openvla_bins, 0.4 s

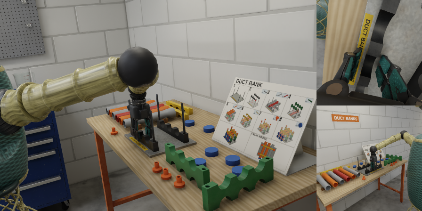R -71 136 1399, 10 96 25, 90 -19 40, 46. Base. Camera 526, -10 -96 -25

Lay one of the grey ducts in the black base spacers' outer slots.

116 98 120 128 128 128 105 128 128 128
